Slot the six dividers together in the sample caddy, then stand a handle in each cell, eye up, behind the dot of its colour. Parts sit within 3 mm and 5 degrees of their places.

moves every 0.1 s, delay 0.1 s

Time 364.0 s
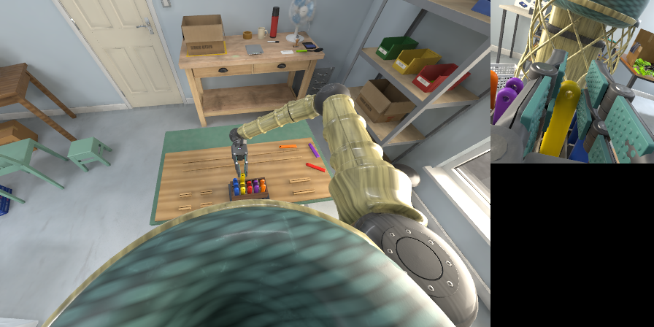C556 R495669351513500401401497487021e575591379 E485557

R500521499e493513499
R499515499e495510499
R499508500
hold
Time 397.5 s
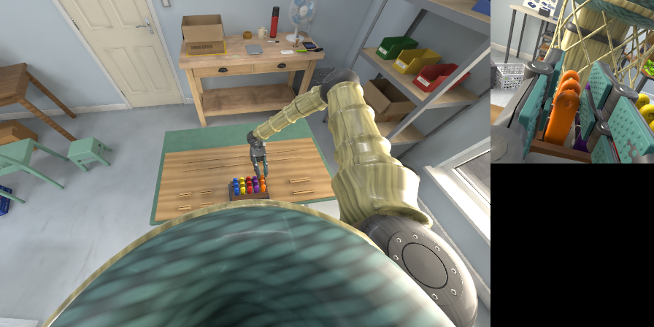C556 R520674354514500401401496486026e577579380 E485557

R497478498505501500540
R494486495510500501540
R490490491519500502540
R485490488527500502540e513455494
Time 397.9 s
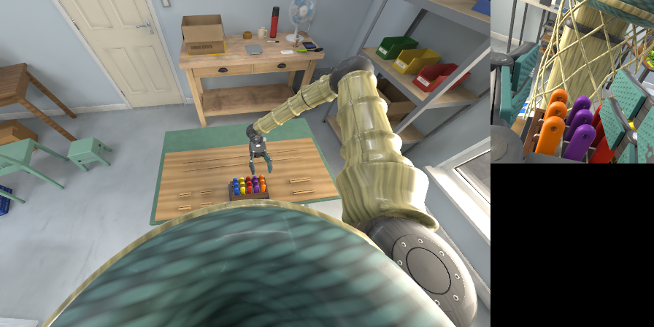C556 R518666352513511402401497486073e581569379 E485557

R482488486534500503531e516444490
R481487484537501504500e515438486
R482488486535501504500e509440485
R484490488530501504500e503448486
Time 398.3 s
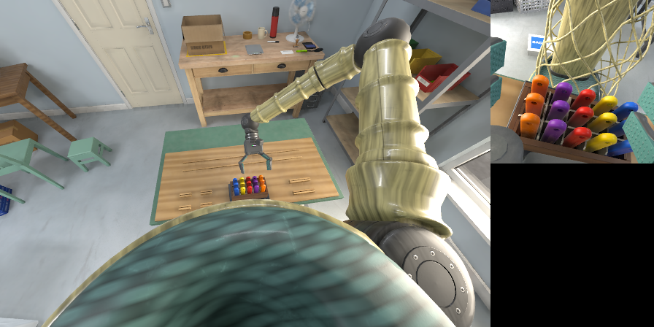C556 R510661346511558419401499486112e587547376 E485557

R488492492521501503500e500461489
R493495496513501502500e498477493
R497498499506500501500
hold
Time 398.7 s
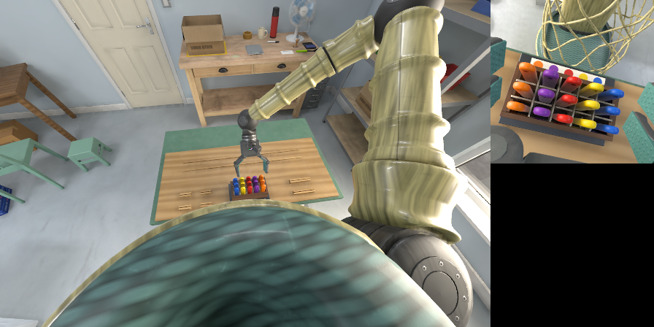C556 R506658343508578439401500487112e587530371 E485557

R500500500
hold
hold
R498501499501496501500
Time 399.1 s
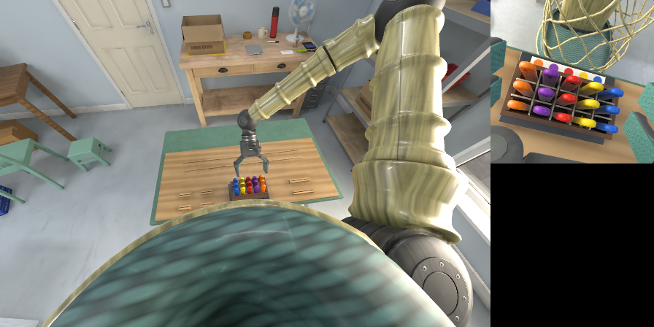C556 R506658343508579439401499486112e587529371 E485557

R496502499503491503460
R492502498506482505460
R488503497508474507460e471492504
R485504497509466507460e463492505
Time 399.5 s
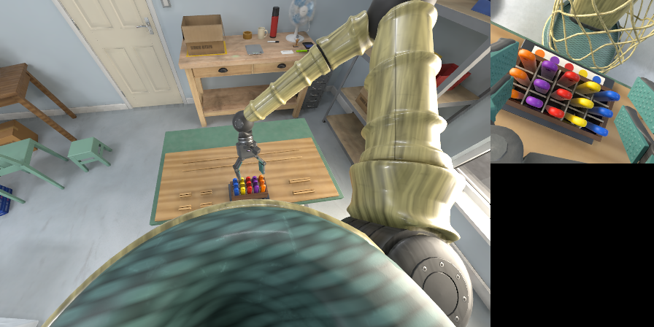C556 R503659342515583446406495467086e582528371 E485557

R484505497509461506466e454491505
R483505497507459504500e447489504
R483505496506459502500e445491502
R483505497505459500500e443493500
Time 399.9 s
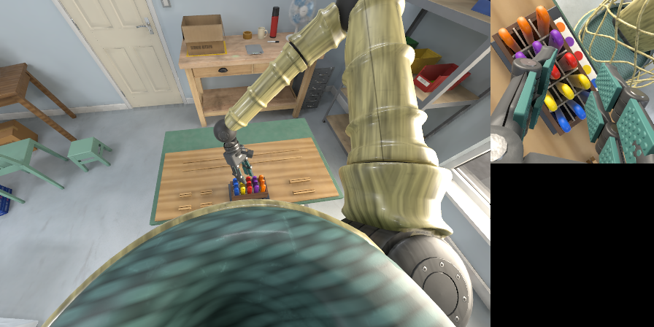C556 R497661341533590471441495419040e563524374 E485557

R483505497503459498500e442495498
R485504497501463495500e444497496
R488504497501469494500e450498494
R491502498501478495500e465499495
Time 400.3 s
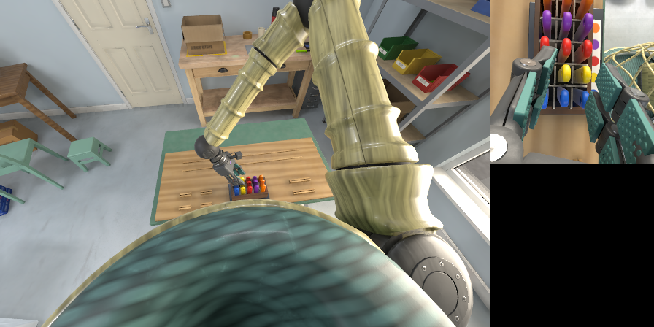C556 R490664340546589497496499400040e538522373 E485557

R495501499500487497500e479500496
R498501500500494499500e491500498
hold
hold
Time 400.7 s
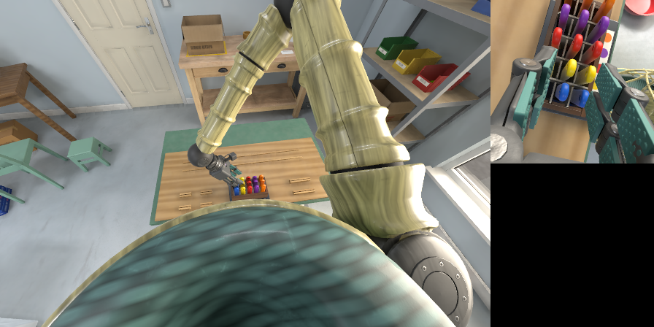C556 R488664340549587507514500401040e527521371 E485557

hold
R500499499500500500474
hold
hold
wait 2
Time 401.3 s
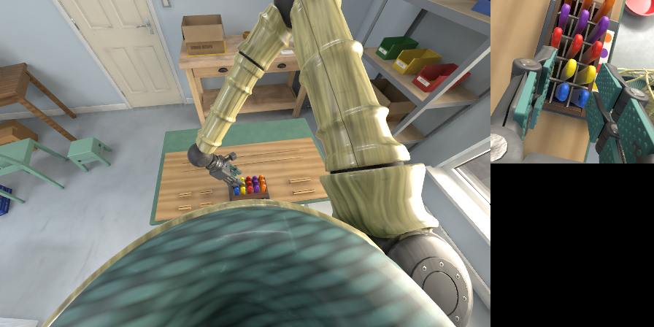C556 R488664340549587507514500401040e527521371 E485557

hold
hold
hold
R500503500
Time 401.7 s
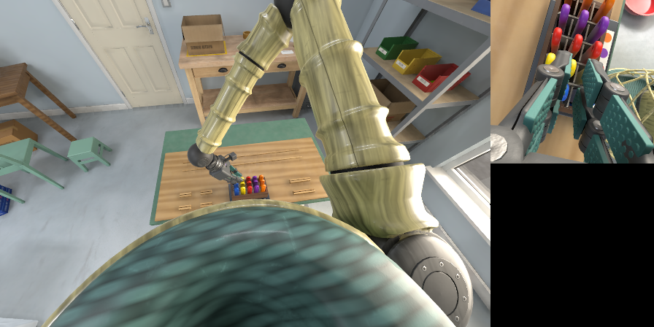C556 R488664340549587507514500401014e527521371 E485557

R500507500
R500511500
R500513500
R500513500
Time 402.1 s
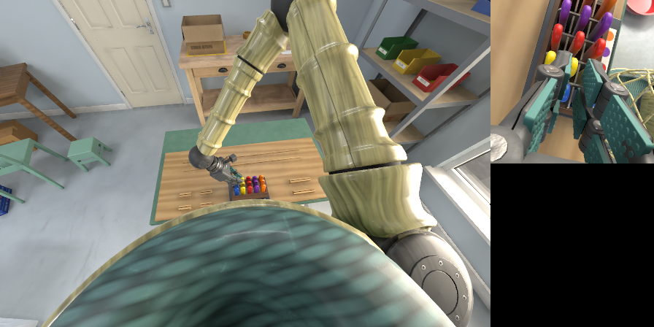C556 R488667340549587506514500401014e526523372 E485557

R499511500
R499510499e498510504
R500509499
R500507500
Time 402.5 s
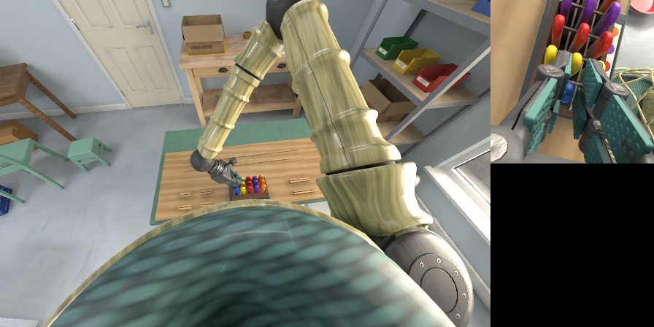C556 R488673340549587506514499401014e524528373 E485557

R500504500
hold
hold
hold
R500500500500500500486
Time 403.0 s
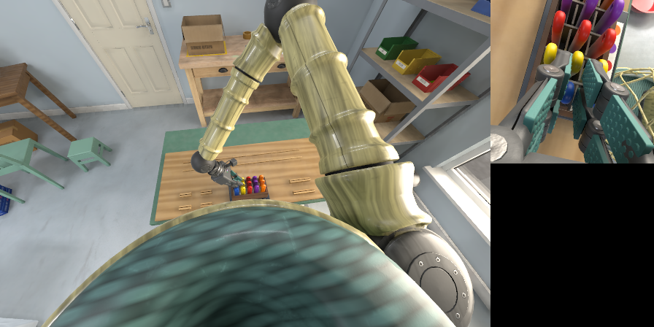C556 R488674340549587507514500401014e523529373 E485557

hold
hold
hold
hold
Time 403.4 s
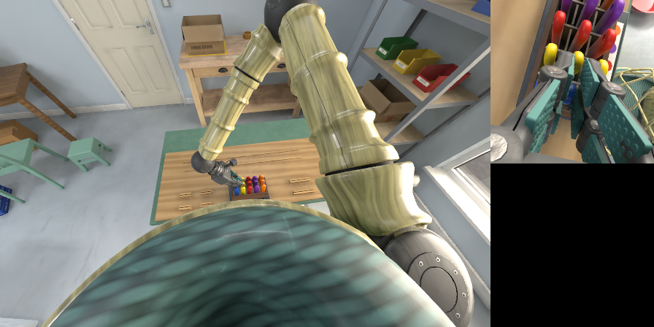C556 R488674340549587506514500401009e523529373 E485557

hold
R500499500
hold
R499499499
R499499499
R499499499
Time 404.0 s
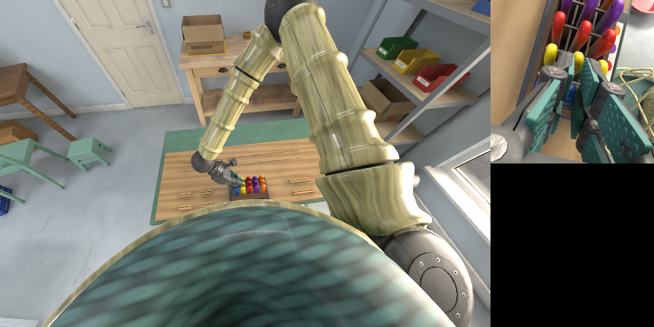C556 R488674340549587506514500401009e523529373 E485557

R499500499
hold
R499501500
hold
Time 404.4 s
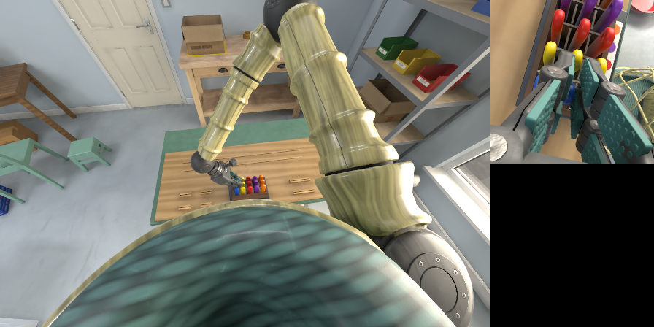C556 R488674340549587507514500401009e522529373 E485557

R500500500500500500510
R500500500500500500504
hold
hold
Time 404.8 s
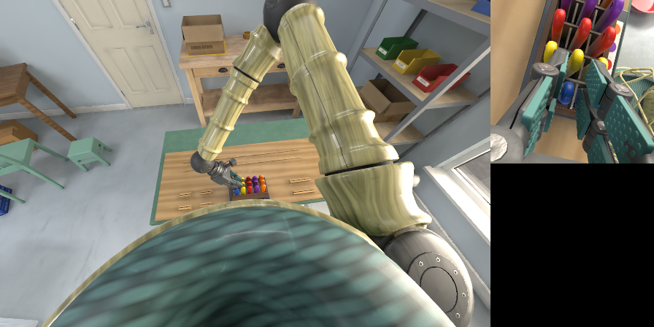C556 R487674340549587506514500401019e522529373 E485557

hold
hold
hold
hold
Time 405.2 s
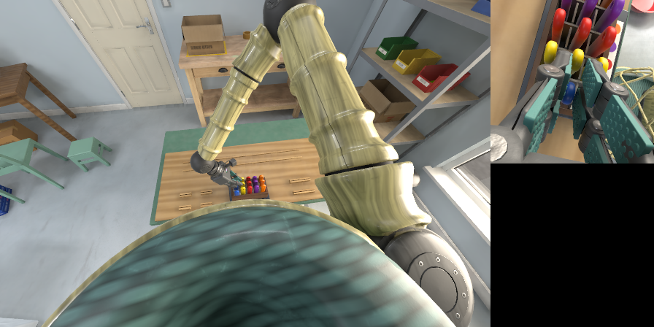C556 R487674340549587506514500401013e522529373 E485557

R500493499
R500486499
R500481500500501500500e510486497
R501479500500503500540e513485497
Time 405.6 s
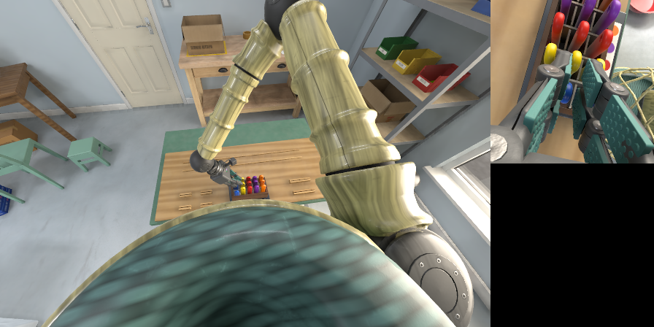C556 R487671339549587506514500401013e523527372 E485557

R503485500500508502540e520490500
R506492501500515504540e528496503
R510496502500524505540e540500506
R514495503499532505540e550501505
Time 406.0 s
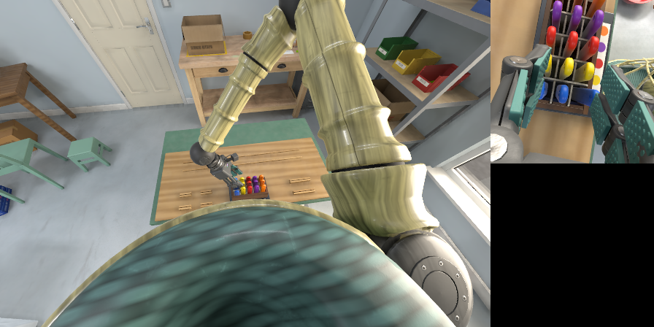C556 R489665340547588501501500400057e532522372 E485557

R516495503498537504540e556503504
R516494503497538503520e557504502
R515494503496539501500e555506500
R515494502494539498500e552508498
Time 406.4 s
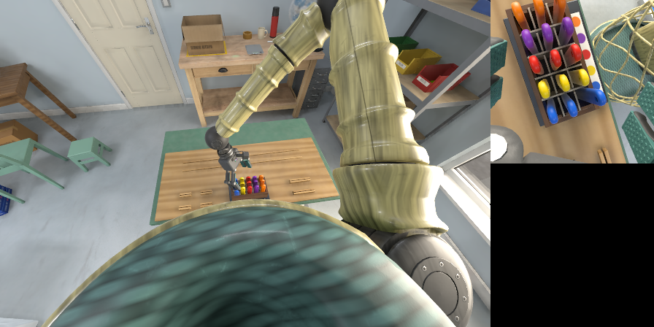C556 R495663341535591476450496413112e555523374 E485557

R515494502493538496500e549510496
R515494503492536494500e545509495
R513494503491532493500e538509495
R511495502492528493500e531508495
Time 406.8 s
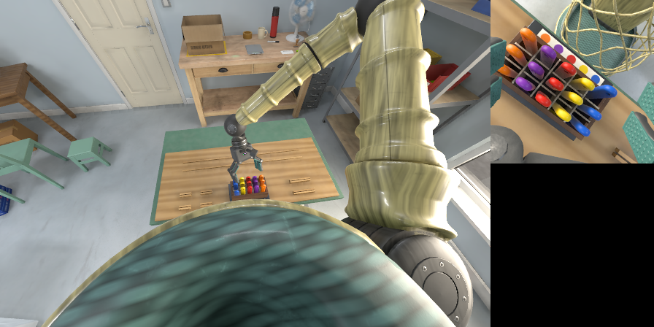C556 R502660342519585452411494455112e576526372 E485557

R508497501494520494500e521505496
R504497501496511496500e512504498
R501499500498504498500e505502500
hold
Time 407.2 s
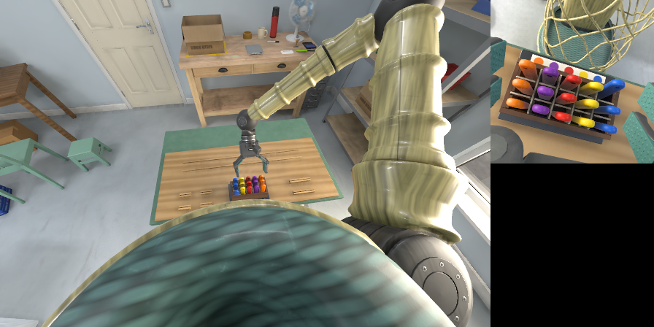C556 R505658343508579439401499486112e586529371 E485557

R500500500500500500500
hold
R500500499
R496501495499500500500
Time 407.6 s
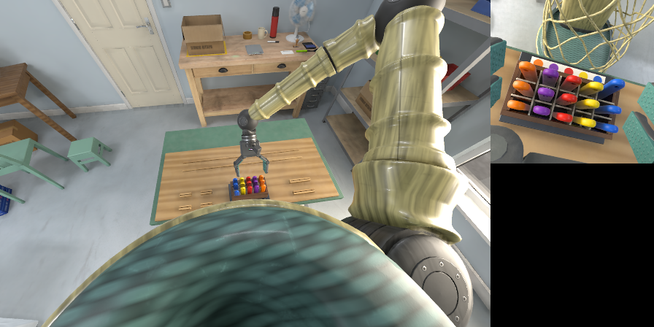C556 R506658343508579439401500487112e587529371 E485557

R490503491498500500460
R481506483496500499460
R473508475495500499460
R470509472494500499460e471517512
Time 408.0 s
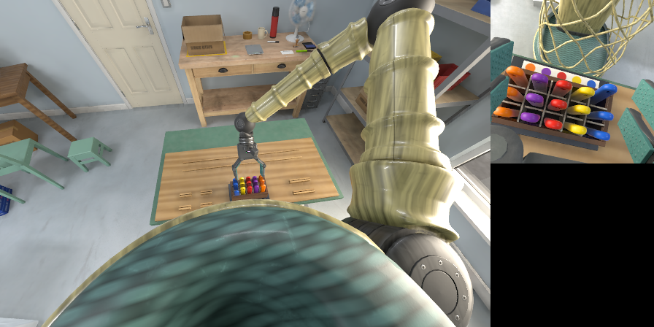C556 R501660339508576436401500487094e582532373 E485557

R472509473494500500460e474521511
R479506480496500500460e481516508
R488503488498500500466
R494502494
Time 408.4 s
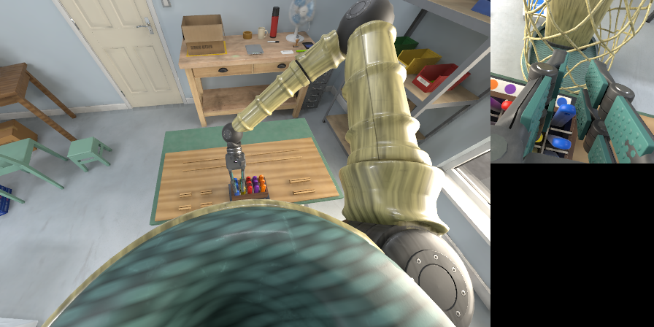C556 R490663328510571431401500486016e570538377 E485557

hold
hold
hold
R500502500
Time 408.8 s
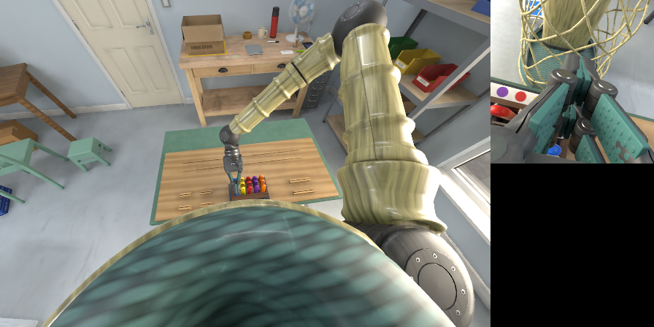C556 R489664327510571430401500486000e569539378 E485557

R500504500
R500508499
R500511499
R500512500499500500500
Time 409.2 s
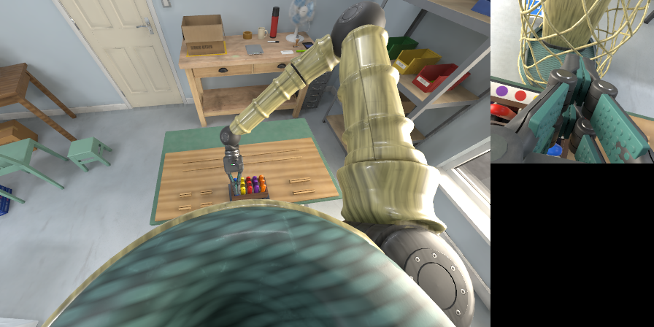C556 R489666327509571430401500486000e568541378 E485557

R500511500
R500508500
R499504500
R499502501
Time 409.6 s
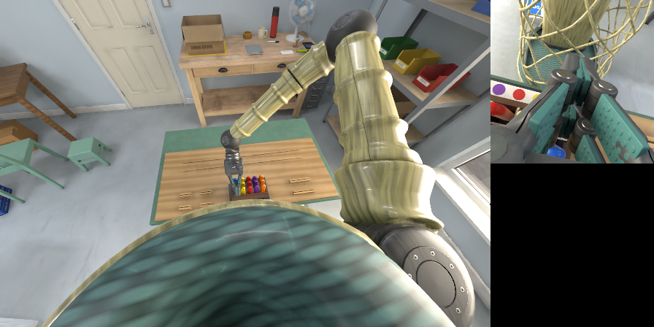C556 R489670327509570429401500486000e566544379 E485557

R499501503
R499500504
R499499505
R499499505
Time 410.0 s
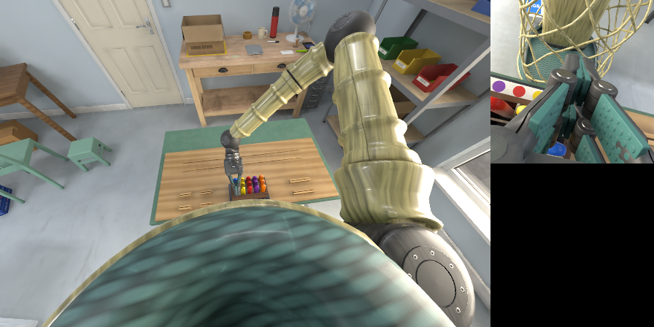C556 R488671328509570429401500486000e566544379 E485557

R499500505e503502500
R500500504e503502500
R500500502e501501500
hold
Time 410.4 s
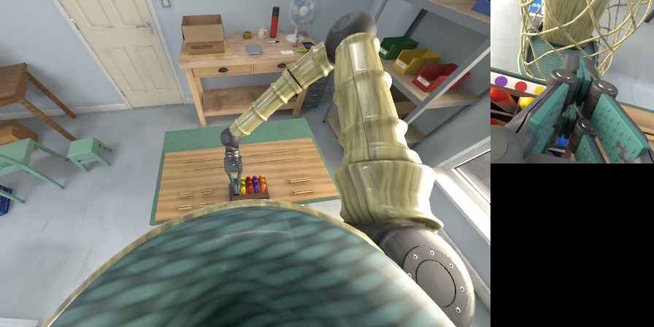C556 R488671330509570429401500486000e567545379 E485557

hold
hold
hold
R500493500
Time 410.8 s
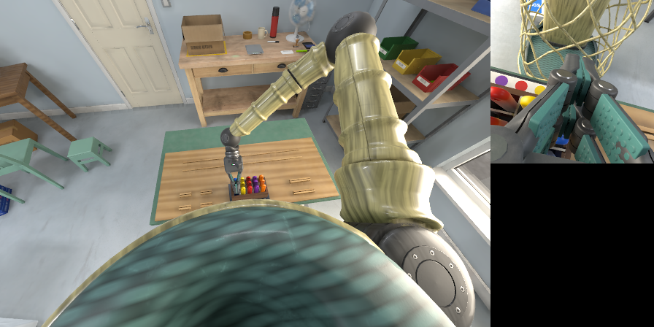C556 R488671330509570429401500486000e567545379 E485557

R500487500
R502484502501500500500
R506485505502500500540
R516486511503500500540e521486493
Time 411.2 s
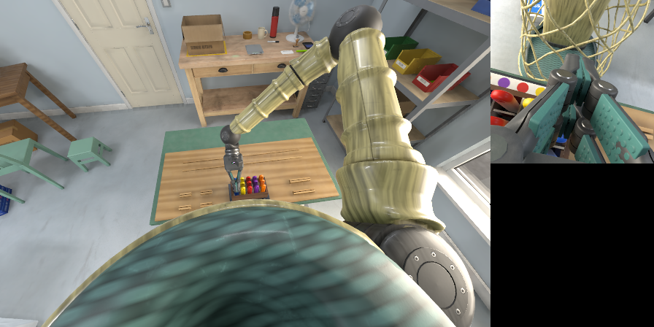C556 R489666331509571430401500486000e568541378 E485557

R525488517504500501540
R531489522506500501540
R532489523506500501540e531480486
R523491517505500500540e525487489
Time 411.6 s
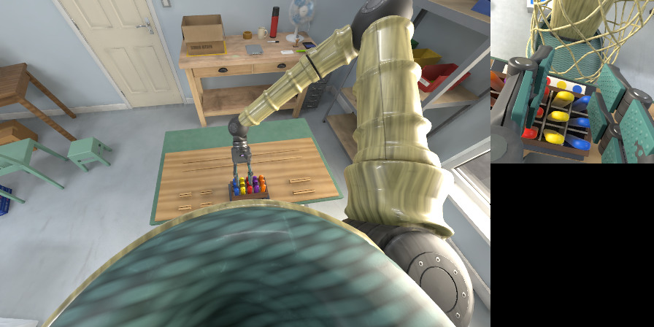C556 R498661337508575435401499487053e579533374 E485557

R514494510503500500535
R506497505
hold
hold
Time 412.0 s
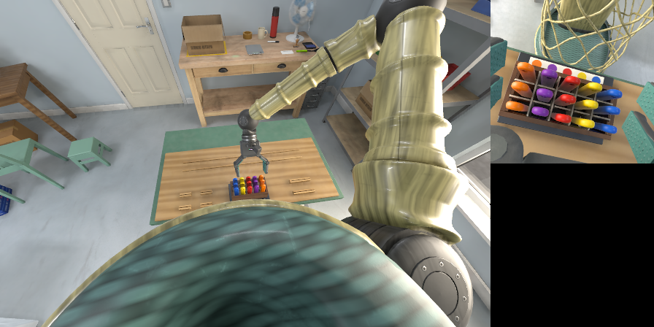C556 R506658343507578438401499487112e588530371 E485557

hold
hold
hold
hold
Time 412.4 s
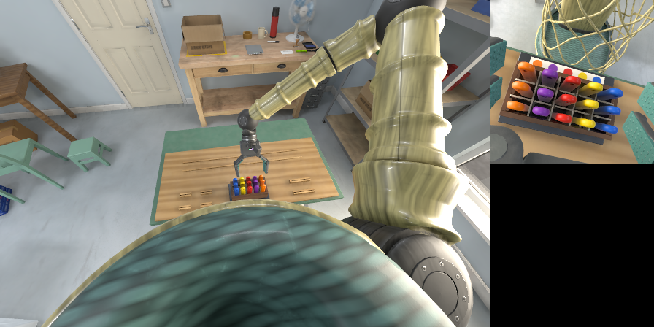C556 R506658343508578438401499487112e587530371 E485557

hold
hold
hold
hold
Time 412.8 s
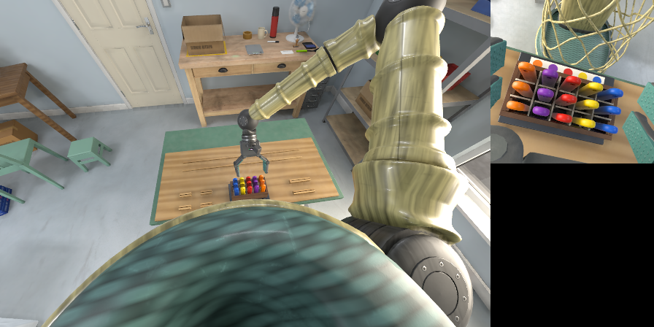C556 R506658343508578438401499487112e587530371 E485557

hold
hold
hold
hold
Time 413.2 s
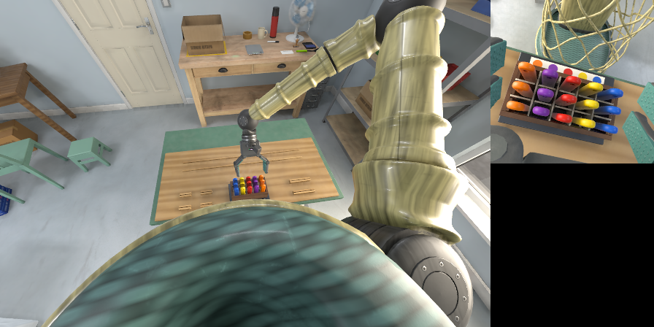C556 R506658343508578438401499487112e587530371 E485557

done
